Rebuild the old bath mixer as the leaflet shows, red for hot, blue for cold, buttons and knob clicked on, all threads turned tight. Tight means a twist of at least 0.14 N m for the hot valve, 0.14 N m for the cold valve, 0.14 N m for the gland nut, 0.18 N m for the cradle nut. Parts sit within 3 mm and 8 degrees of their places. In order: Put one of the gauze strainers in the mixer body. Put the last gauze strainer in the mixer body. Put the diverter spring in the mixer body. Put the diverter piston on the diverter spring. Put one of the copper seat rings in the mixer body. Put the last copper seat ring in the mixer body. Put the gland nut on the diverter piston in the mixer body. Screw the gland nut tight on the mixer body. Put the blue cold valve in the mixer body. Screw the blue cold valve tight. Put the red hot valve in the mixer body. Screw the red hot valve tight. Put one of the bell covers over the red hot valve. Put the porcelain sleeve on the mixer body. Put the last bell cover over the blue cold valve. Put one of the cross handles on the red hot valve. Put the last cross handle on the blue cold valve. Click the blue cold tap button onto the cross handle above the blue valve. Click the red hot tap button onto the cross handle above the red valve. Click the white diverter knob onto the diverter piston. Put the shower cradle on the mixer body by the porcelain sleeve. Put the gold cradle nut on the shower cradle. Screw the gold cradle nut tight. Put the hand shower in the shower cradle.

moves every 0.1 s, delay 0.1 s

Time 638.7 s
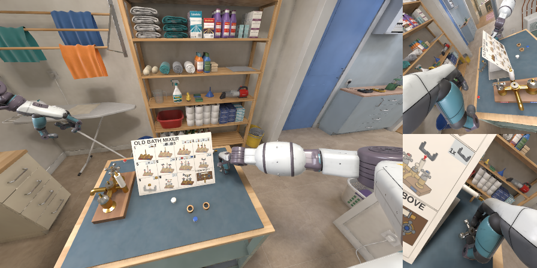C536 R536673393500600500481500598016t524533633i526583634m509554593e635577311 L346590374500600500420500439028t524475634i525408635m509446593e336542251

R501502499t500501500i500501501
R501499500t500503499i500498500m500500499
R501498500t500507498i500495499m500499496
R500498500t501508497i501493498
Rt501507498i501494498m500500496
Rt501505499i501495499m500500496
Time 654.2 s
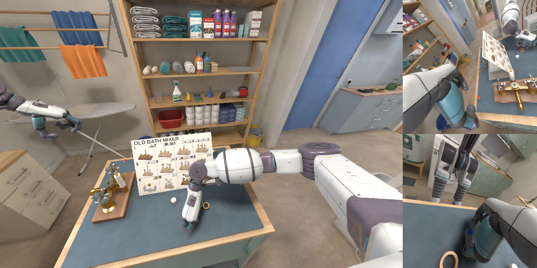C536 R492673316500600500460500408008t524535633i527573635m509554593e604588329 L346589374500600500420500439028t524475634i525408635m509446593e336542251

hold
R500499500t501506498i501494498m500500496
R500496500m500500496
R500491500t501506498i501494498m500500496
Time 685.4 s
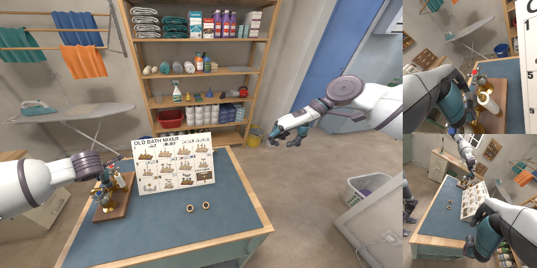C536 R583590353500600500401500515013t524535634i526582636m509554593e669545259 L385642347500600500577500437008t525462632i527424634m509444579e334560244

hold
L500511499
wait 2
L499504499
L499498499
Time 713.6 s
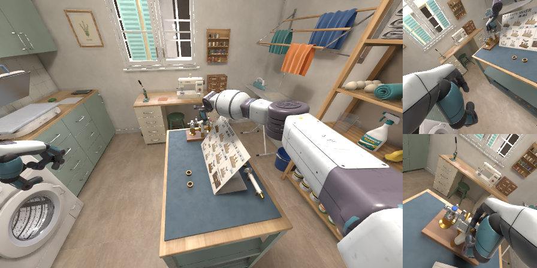C536 R505632468500600499481501598011t525534633i527577635m509555579e572557347 L376590318501600500487500401017t524468633i525415635m508446593e331545186

Rt499494501i498508500m500499506
Rt499498500m500498509
R500495500t499500499m500498509
R500487500501499500500i500502500m500500507
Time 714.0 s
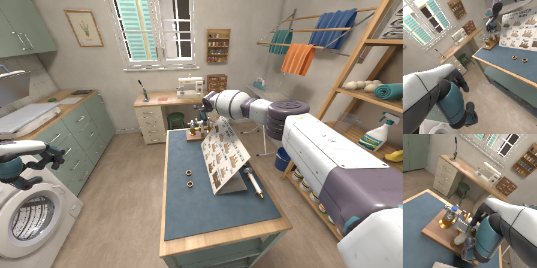C536 R505631468500600499481501598020t525529634i525584635m509554586e572557347 L376589318501600500487500401017t524468633i525415635m508446593e331545186

R500476500t500501499m500501505
R500467500t500501500e506481500
R500461500e504478500
R500459500e504479500
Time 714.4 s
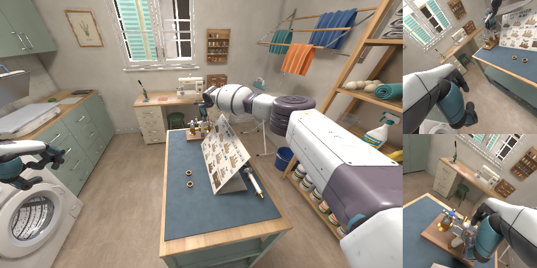C536 R505621468500600501480499598019t524530633i525586635m509554592e574553347 L376589318501600500487500401017t524468633i525415635m508446593e331545186

R500473500e502487500
R500496500
R500511500m500500501
R500511501
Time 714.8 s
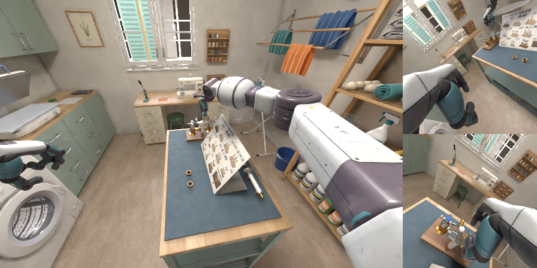C536 R505614468500600500480500598019t524530633i525586635m509554592e575548347 L376590318501600500487500401017t524468633i525415635m508446593e331545186

R500505501
hold
hold
hold
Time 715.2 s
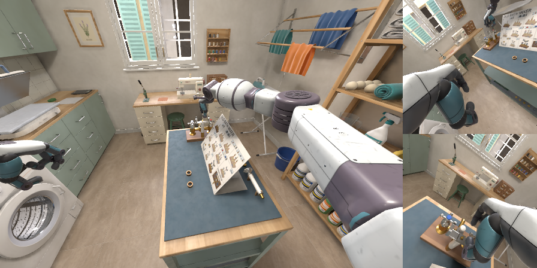C536 R505616468500600500480500598019t524530633i525586635m509554593e575549347 L376589318501600500487500401017t524468633i525415635m508446593e331545186

hold
hold
hold
R500501500
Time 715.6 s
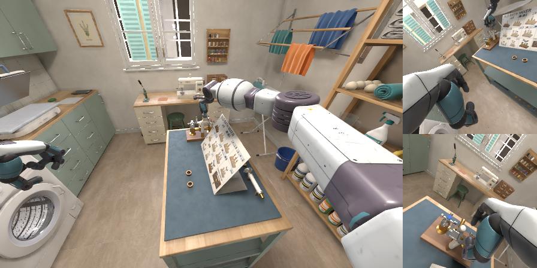C536 R505616468500600500480500598019t524530633i525586635m509554593e575549347 L376589318501600500487500401017t524468633i525415635m508446593e331545186

hold
R500501500
R500500501
hold
hold
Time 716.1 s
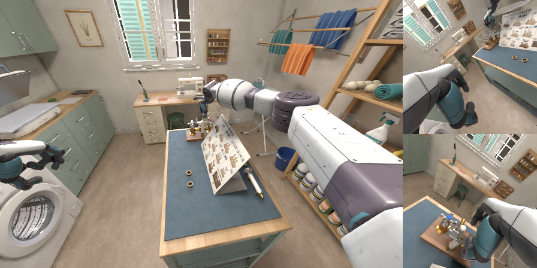C536 R505616468500600500480500598019t524530633i525586635m509554593e575549347 L376589318501600500487500401017t524468633i525415635m508446593e331545186

hold
Re501507499
Re501516499
Re501521498
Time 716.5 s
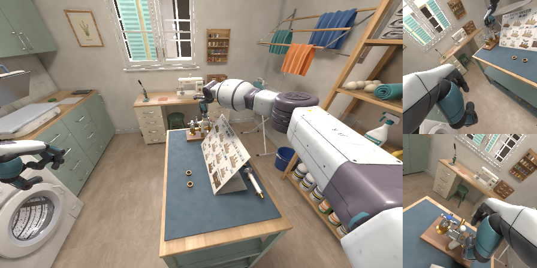C536 R505616468500600500480500598019t524530633i525586635m509554593e575550347 L376589318501600500487500401017t524468633i525415635m508446593e331545186

Re500521498
Re499521498
Re498522498
Re497522498
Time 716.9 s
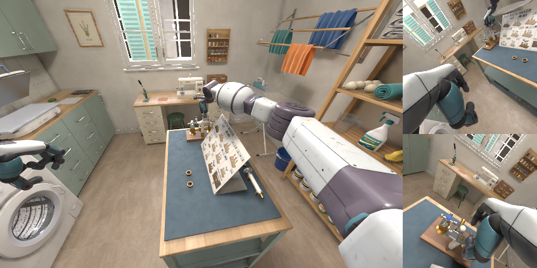C536 R505616468500600500480500598019t524530633i525586635m509554593e575559346 L376589318501600500487500401017t524468633i525415635m508446593e331545186

Re496521497
Re494520497
hold
hold
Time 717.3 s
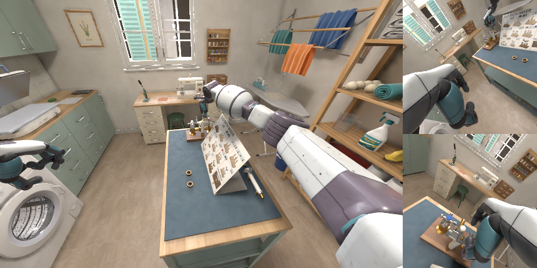C536 R505616468500600500480500598019t524530633i525586635m509554593e573567345 L376589318501600500487500401017t524468633i525415635m508446593e331545186

hold
hold
hold
R503497490
R507494479500498500500
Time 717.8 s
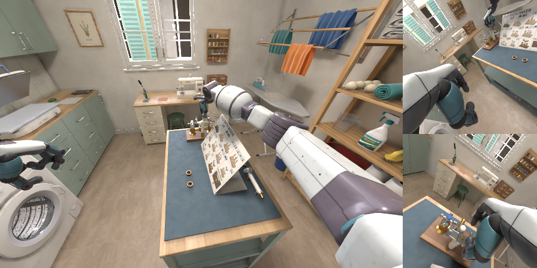C536 R505616468500600500480500598019t524530633i525586635m509554593e572568345 L376589318501600500487500401017t524468633i525415635m508446593e331545186

R512491466500497500500
R516489457500496500500
R518486451500495501500
R519485447499494501500
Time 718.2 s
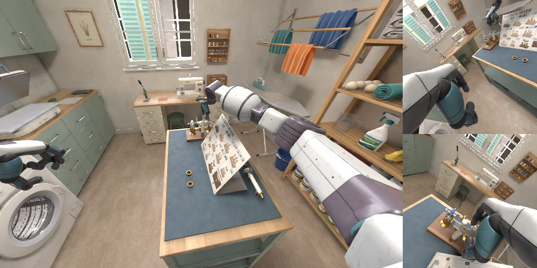C536 R509613456501600501477499597019t524530633i525586635m509554593e588571341 L376590318501600500487500401017t524468633i525415635m508446593e331545186

R521485446498494500500
R523485447498494500500
R528484450498493500500e549494474
R532484452498493500500e548491472
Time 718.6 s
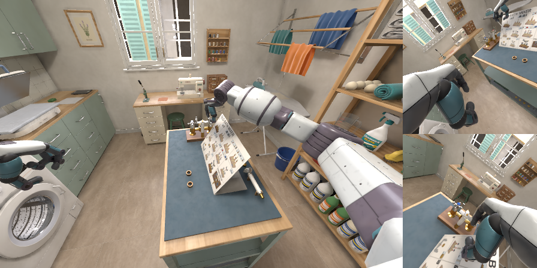C536 R517607435500600502469498595019t524530633i525586635m509554593e609572332 L376590318501600500487500401017t524468633i525415635m508446593e331545186

R538483457498494500500e548489470
R543484461498494500500e546489468
R547485467498493500500e545488466
R550483472498493500500
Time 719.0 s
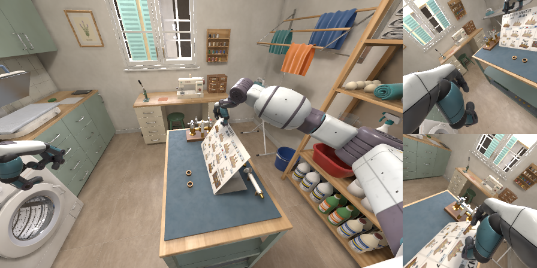C536 R531601417500600502461498592019t524530633i525586635m509554593e628568319 L376590318501600500487500401017t524468633i525415635m508446593e331545186

R553485477498494500500
R555486480499494501500
R557491482499493501500
R557498483499493500500
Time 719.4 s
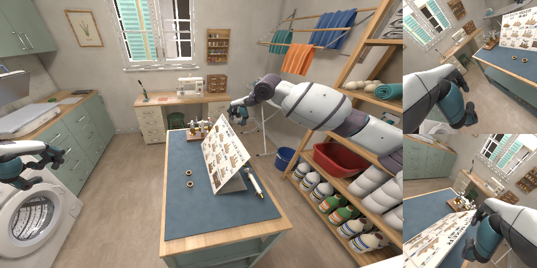C536 R552594406500600501453499588019t524530633i525586635m509554593e645563304 L376589318501600500487500401017t524468633i525415635m508446593e331545186

R552513485499492500500
R542529488499491500500
R525546493499491500500e512501480
R510554498499492500500
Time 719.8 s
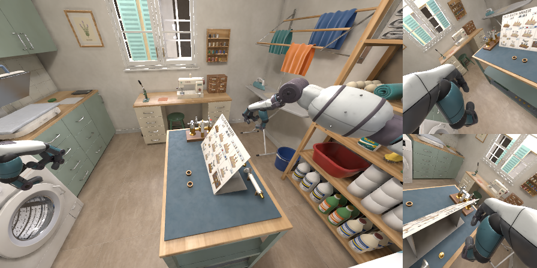C536 R572599400500600501443499582019t524530633i525586635m509554593e656560289 L376589318501600500487500401017t524468633i525415635m508446593e331545186

R502559500499493500500
R500559500500495500500
R500559500500496500500
R501559499500496500500
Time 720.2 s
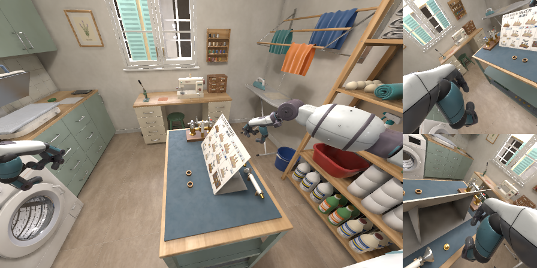C536 R575621399500600500435500576019t524530633i525586635m509554593e656565286 L376589318501600500487500401017t524468633i525415635m508446593e331545185

R500560499500496500500
R500559500501496500500e493516504
R500554501501497500500
R500548501501497500500
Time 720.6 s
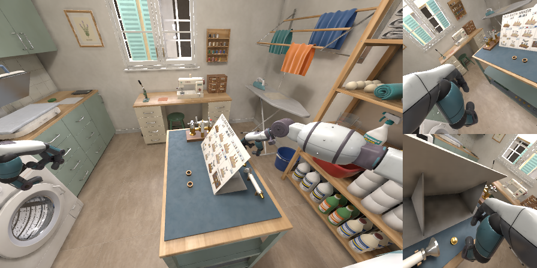C536 R575646399500600500431500572019t524530633i525586635m509554593e654572288 L376589318501600500487500401017t524468633i525415635m508446593e331545186

R499541499
R500530499
R500518500501499500500
R501511500
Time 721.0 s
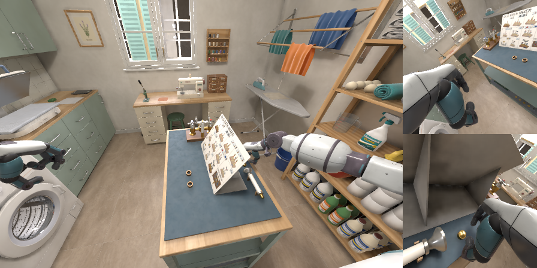C536 R575663400500600500429500570019t524530633i525586635m509554593e651578289 L376590318501600500487500401017t524468633i525415635m508446593e331545186

hold
hold
hold
R495507499
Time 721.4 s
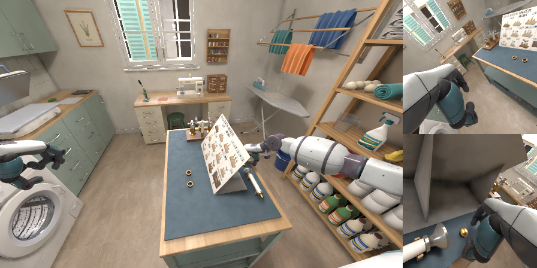C536 R575666400500600501428499570019t524530633i525586635m509554593e651580290 L376590318501600500487500401017t524468633i525415635m508446593e331545186

R492513498
R492518498
R497516500
R500513500
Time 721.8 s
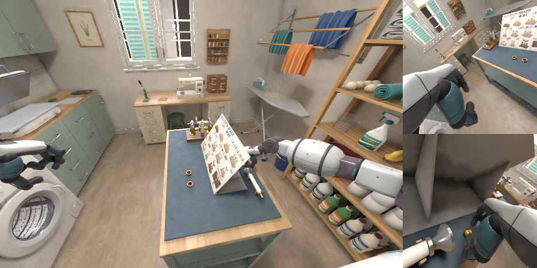C536 R572671399500600501428499570019t524530633i525586635m509554593e649582290 L376590318501600500487500401017t524468633i525415635m508446593e331545186

R500509499
hold
R500503499
hold
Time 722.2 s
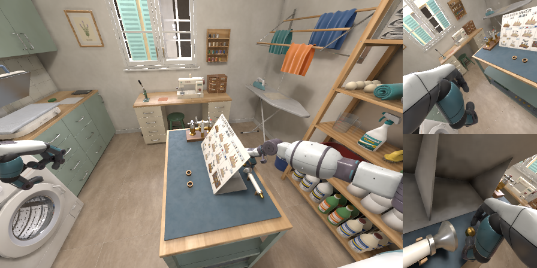C536 R572673400499600501428499570019t524530633i525586635m509554593e648584291 L376590318501600500487500401017t524468633i525415635m508446593e331545186

R500502500
hold
Rt500504500i500497501
R500501500t500505500i500496501
hold
Ri501496501
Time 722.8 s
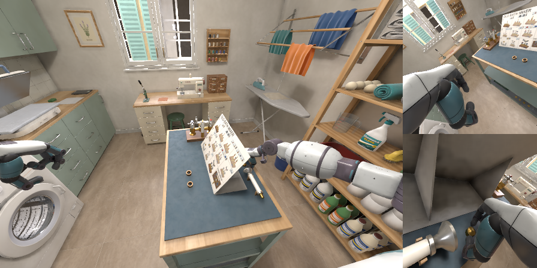C536 R572673400499600501428499570016t524533633i526584635m509554593e648584291 L376590318501600500487500401017t524468633i525415635m508446593e331545186

Rt500502500i501495500
hold
Rt500502500i500498500
Rt500499499m500500499
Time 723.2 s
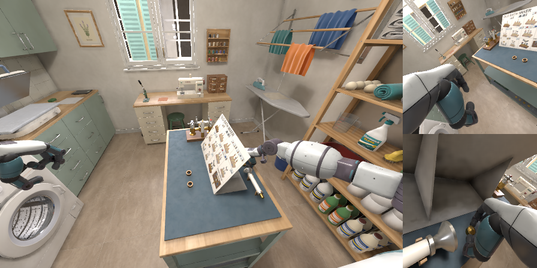C536 R572673400499600501428499570010t524536633i526579635m509554593e648584291 L376590318501600500487500401017t524468633i525415635m508446593e331545186

Rt500502498i500497499m500500497
R500500500t501505498i501494498m500499496
R500497500499500499500m500499496
R500491500t500506498i501494498m500500496
R500480500i501494498m500500496
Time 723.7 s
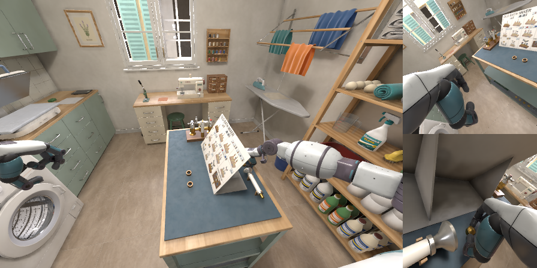C536 R572673399500600500428500570009t525536633i527577635m509553589e648584291 L376590318501600500487500401017t524468633i525415635m508446593e331545186

R500471500t500506498m500500496e506485500
R500460501m500500496
R499453500499501500500
R499447500t501506498m500500496
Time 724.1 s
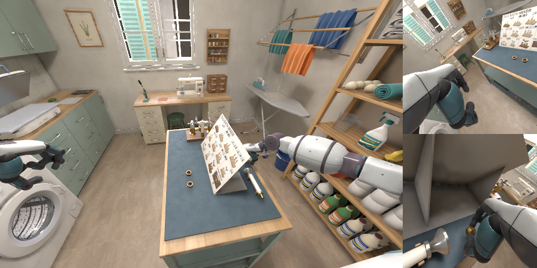C536 R572664399500600500428500570008t524537633i527577635m509554585e651578290 L376589318501600500487500401017t524468633i525415635m508446593e331545186

R500445501
R500444501
R500444501500501500500m500501498
R499443500e504481500
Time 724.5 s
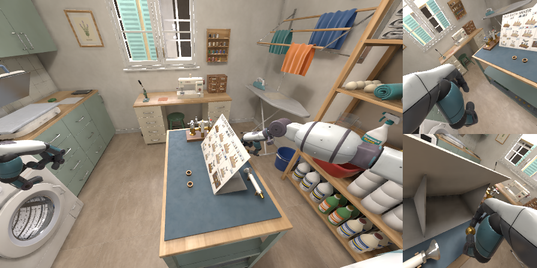C536 R572640399501600500429500570008t524537633i527577635m509554581e654571289 L376589318501600500487500401017t524468633i525415635m508446593e331545186

R499443501499501500500e503482502
R499443501499501500500e501484503
R496446502499501500500e499488506
R485449506500501500500
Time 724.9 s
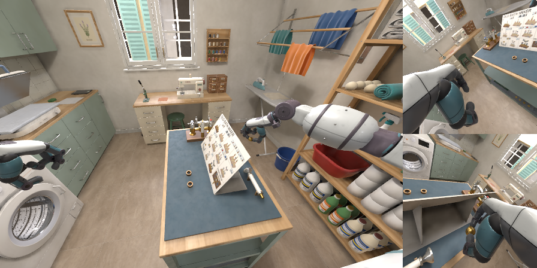C536 R572617399501600500430501572009t524537633i527577635m509555579e655564289 L376590318501600500487500401017t524468633i525415635m508446593e331545186

R472460510499502500500
R458474514
R450486517500501500500
R445498518500501500500
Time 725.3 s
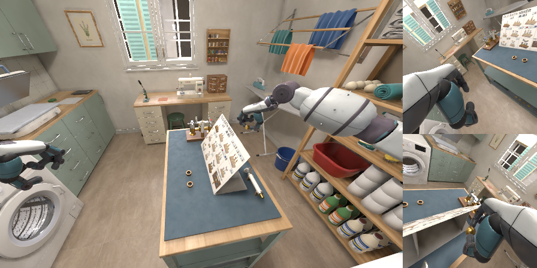C536 R562600403500600499432501573009t524537633i527577635m509555579e650563297 L376589318500600500487500401017t524468633i525415635m508446593e331545186

R446503518e467508536
R448507520500501500500e465507535
R450507523501502500500e463507534
R452509528e459508533
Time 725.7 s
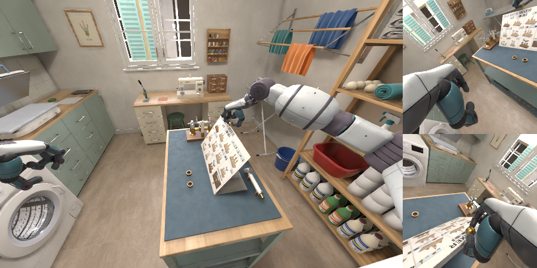C536 R541600410500600499433501574009t524537633i527577635m509555579e637566312 L376589318500600500487500401017t524468633i525415635m508446593e331545186

R455509533501501500500e457508532
R460508539501501500500e455506531
R465511543e454505530
R470509547501502500500e453502527
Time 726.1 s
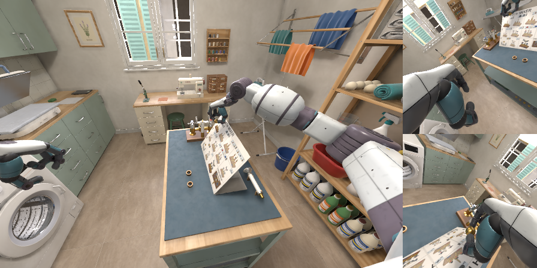C536 R522604424500600498434501575009t524537633i527577635m509555579e619569326 L376590318500600500487500401017t524468633i525415635m508446593e331545186

R475508550e452499525
R479508552
R482510553502501500500
R483512553502502500500
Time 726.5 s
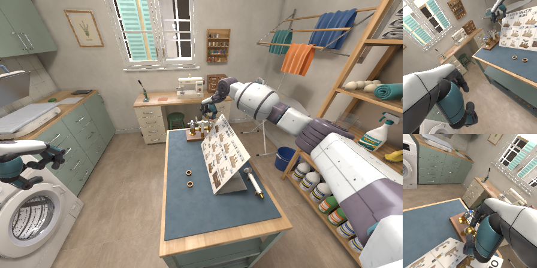C536 R512606441500600498435502576009t524537633i527577635m509555579e598569337 L376589318500600500487500401017t524468633i525415635m508446593e331545186

R485515552
R487519546
R490524536502501499500
R495527521
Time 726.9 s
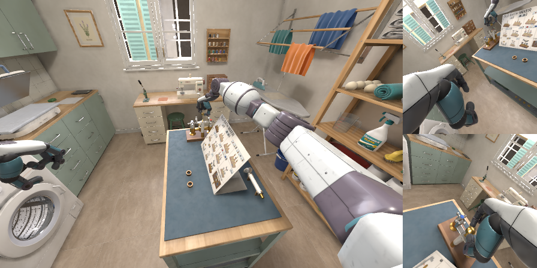C536 R505612464499600498436501577009t524537633i527577635m509555579e573567345 L376590318500600500487500401017t524468633i525415635m508446593e331545186

R499525509
R503518503
R503511501
R502505501
